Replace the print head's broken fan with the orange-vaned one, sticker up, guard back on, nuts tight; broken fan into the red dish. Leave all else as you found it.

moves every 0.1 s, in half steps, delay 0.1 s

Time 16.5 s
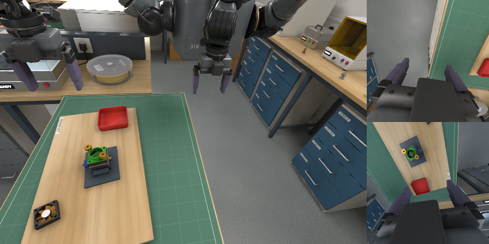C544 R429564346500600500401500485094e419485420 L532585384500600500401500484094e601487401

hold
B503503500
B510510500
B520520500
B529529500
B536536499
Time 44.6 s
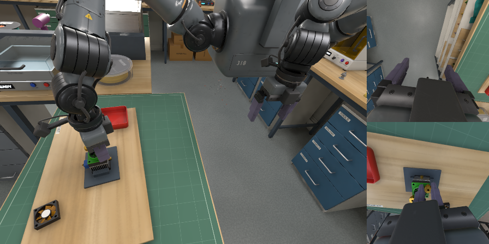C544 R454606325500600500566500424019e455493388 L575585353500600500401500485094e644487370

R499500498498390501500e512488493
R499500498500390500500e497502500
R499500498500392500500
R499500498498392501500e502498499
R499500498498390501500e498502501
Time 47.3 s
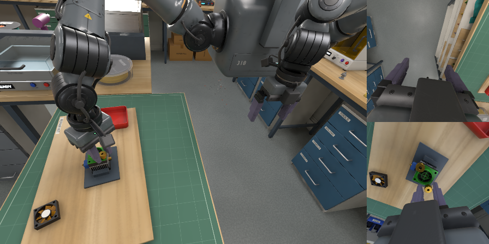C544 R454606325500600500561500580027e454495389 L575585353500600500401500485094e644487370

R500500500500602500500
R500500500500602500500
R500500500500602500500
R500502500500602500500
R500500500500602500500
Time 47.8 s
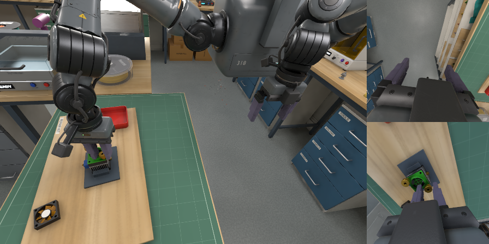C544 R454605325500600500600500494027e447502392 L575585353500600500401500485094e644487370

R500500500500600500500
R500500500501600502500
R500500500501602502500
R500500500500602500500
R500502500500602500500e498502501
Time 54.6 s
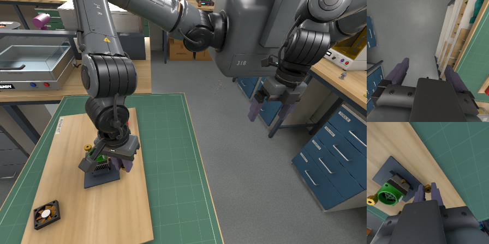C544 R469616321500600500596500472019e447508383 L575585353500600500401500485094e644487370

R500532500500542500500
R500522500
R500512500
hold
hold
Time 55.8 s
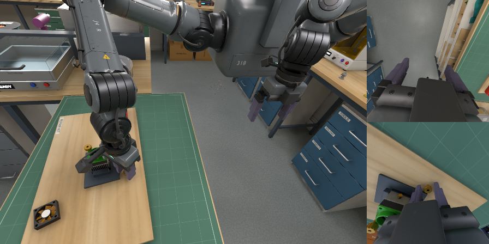C544 R469622321500600500586500448032e446514380 L575585353500600500401500485094e644487370

R500472500500516500500
R500458500500542500500
R498448501500576500500
R497446503500596500500
R494446502500602500500e497490518
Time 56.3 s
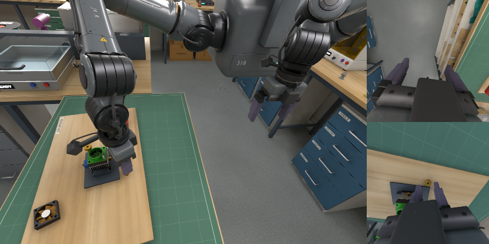C544 R469612321500600500556500417032e445513384 L575585353500600500401500485094e644487370

R490446503500604500500e507470518
R481448505500604500500e514458520
R471460511502604499500e509466524
R457478514502604499500e500482526
R452492517500604500500e498492525
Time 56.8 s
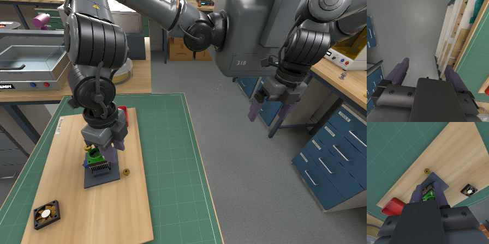C544 R463600323500600500461500408032e445507391 L575585353500600500401500485094e644487370

R447498518500604500500e498494525
R447500518500604500500e491506523
R447500518500604500500e494500521
R447500518500602500500e498496520
R449500516500598500500e492508519
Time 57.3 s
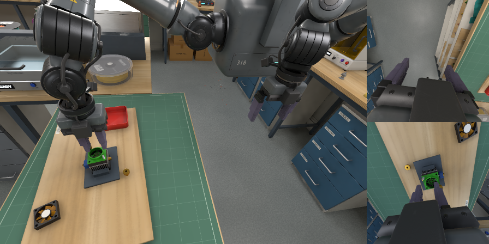C544 R448599328500600500401500483032e444506398 L575585353500600500401500485094e644486370

R460504515500580500500e490516513
R475510510500552500500
R488510505500528500500
R496504501
hold
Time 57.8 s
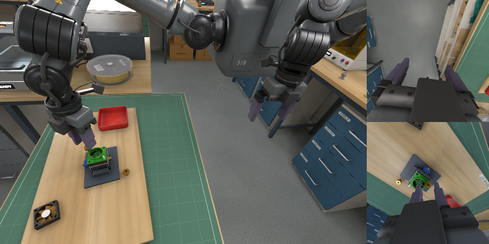C544 R441601331500600500407500536032e442509402 L575585353500600500401500485094e644487370

hold
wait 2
R500514500
R500526497
R502526499
R500518500
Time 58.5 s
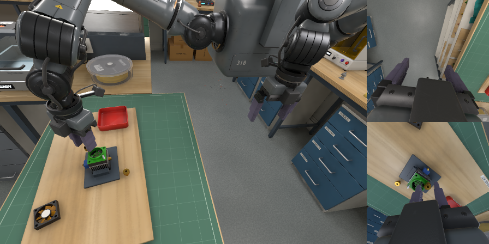C544 R441603330500600500407500536032e441510401 L575585353500600500401500485094e644487370

R500510500
R500504500
hold
hold
R500500500500500500468
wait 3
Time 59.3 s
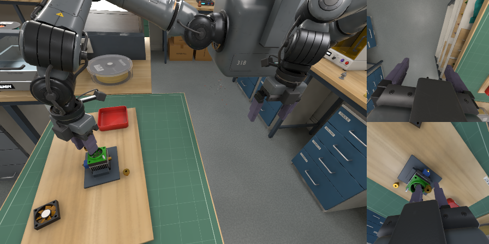C544 R441606330500600500407500536032e441512400 L575585353500600500401500485094e644487370

hold
hold
R500500500500494500500
R500500500500458500500
R500500500501418502500
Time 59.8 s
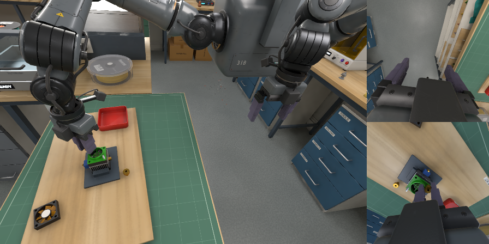C544 R441606330500600500406500534019e441512400 L575585353500600500401500485094e644487370

R500500500501400502500e515470490
R497500500500398500500
R497500500500398500500
R497500500500398503500
R497500500500398503500e521468488
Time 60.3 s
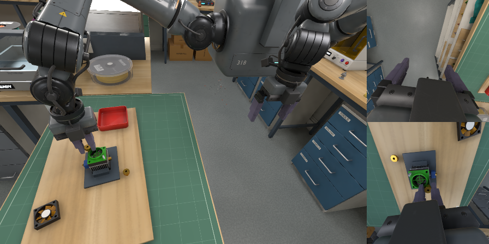C544 R441606330501600500414501448019e444505398 L575585353500600500401500485094e644487370

R497498500500400500500
R497500500500400500500
R496500498498398501500
R496498498498398501500
R496498498498398501500e527470483
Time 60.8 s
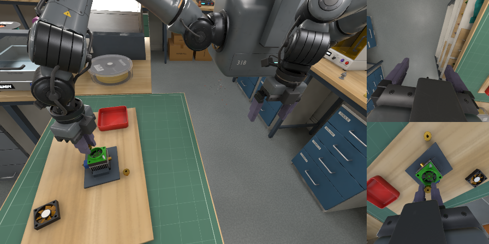C544 R441606331501600500494500400019e449497395 L575585353500600500401500485094e644487370

R497500497498398501500
R497500497498398501500
R497498497498398501500
R497498497498398501500e515488493
R497498497498398501500
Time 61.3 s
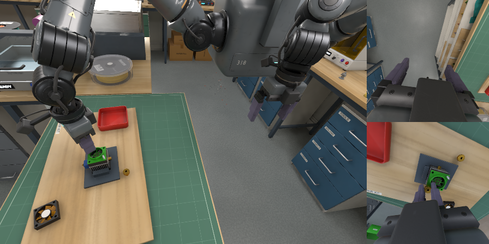C544 R441606331501600501579500439019e456490391 L575585353500600500401500485094e644487370

R497498497498398501500e503496500
R499498496497398500500e497500503
R499498496497398500500e498500501
R499498496497398500500e497502503
R499498496498398501500e500500500
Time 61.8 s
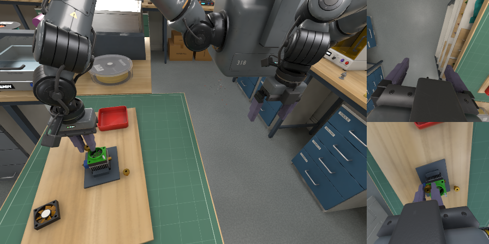C544 R441606331500600501595500532019e458489390 L575585353500600500401500485094e644487370

R499498496500398500500e497502503
R500498497499398498500e498502501
R500498497499398498500e501500502
R500500497500404500500
R500500497500440500500
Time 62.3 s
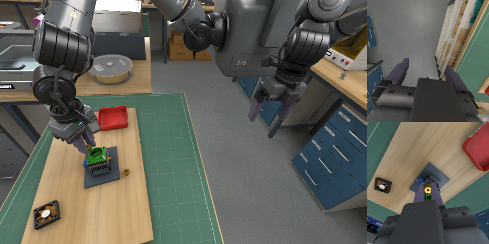C544 R441606331500600500527500596019e458489390 L575585353500600500401500485094e644487370

hold
hold
hold
R500500497500500500510
R500500497500500500508
hold
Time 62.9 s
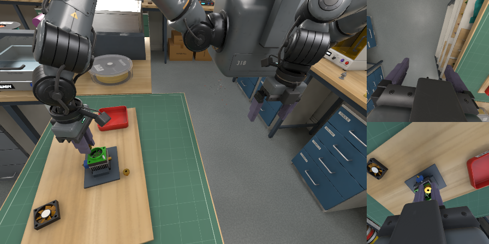C544 R441606331500600500500500600019e459488389 L575585353500600500401500485094e644487370

hold
hold
R500500500
R501500502500526500500
R500500500500570500500
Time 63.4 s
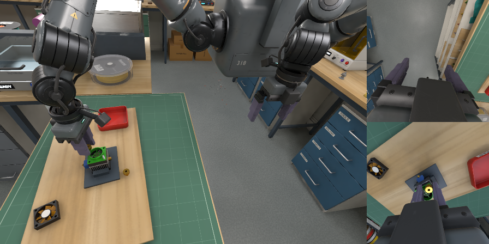C544 R441606330500600500500500600027e459488389 L575585353500600500401500485094e644487370

R500500500500600500500
R500500500500608500500
R500500500500610500500
R500500500500610500500
R500500500500608500500
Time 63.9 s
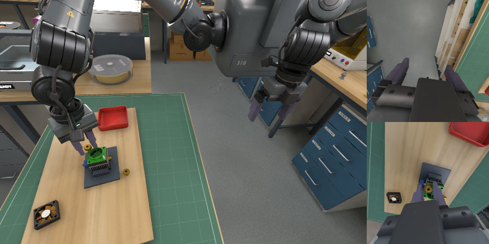C544 R441606330500600500577500564027e453494393 L575585353500600500401500485094e644487370

R500500500500608500500
R500500500500610500500
R498500501500610500500
R500500500501608502500
R500500500500608500500
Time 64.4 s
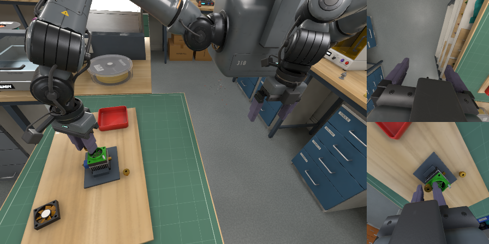C544 R441606330500600500594500465027e446502398 L575585353500600500401500485094e644487370

R500502500500610500500
R500502500500610500500
R500500500500608500500
R501500502500608500500e490520503
R500500500502610499500e499502498
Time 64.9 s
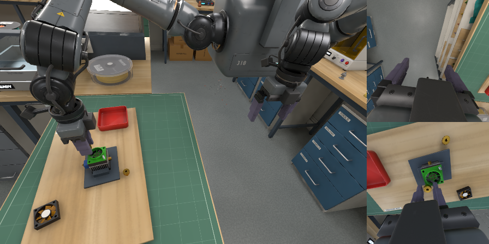C544 R441606330500600499518500402027e441511400 L575585353500600500401500485094e644487370

R500500500502610499500
R500500500500610500500e502498499
R500500500500610500500e502496499
R498500501500608500500e500500500
R500500500500608500500e500500500
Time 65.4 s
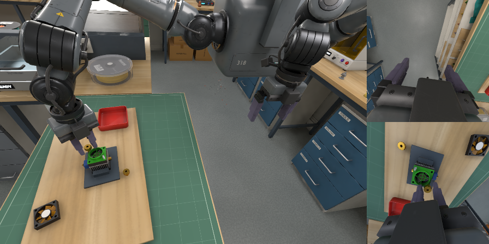C544 R441606330500600500423500436027e441512400 L575585353500600500401500485094e644487370

R500500500500610500500e502498499
R500498500500610500500e502498499
R500500500500610500500e498504501
R500500500500608500500e500498500
R500500500500584500500
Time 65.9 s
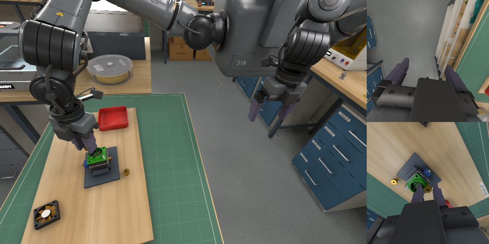C544 R441606330500600500406500534027e441512400 L575585353500600500401500485094e644487370

R500500500500540500500
hold
hold
R500500500500500500473
hold
hold
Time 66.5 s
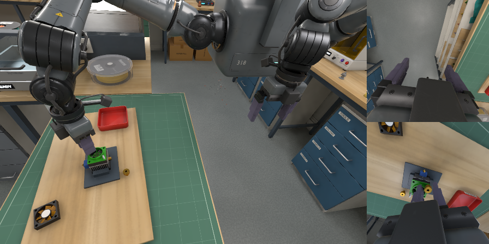C544 R441606330500600500425500567027e440512400 L575585353500600500401500485094e644487370

hold
hold
hold
R500500500500492500500
R500500500500454500500e509482498
